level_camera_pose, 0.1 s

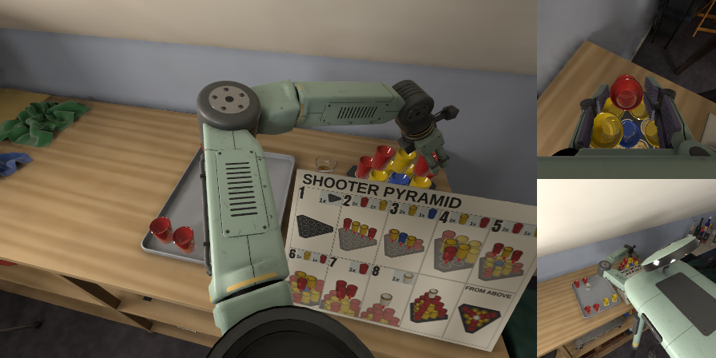R 431 456 491, 62 76 18, 28 0 -96, 57. Base. Head 12 48. Camera 585, 0 74 67, 100 0 0
R608614373562576518528500404057 B500500500 E500500

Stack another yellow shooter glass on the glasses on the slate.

R606611372562577518528500404057
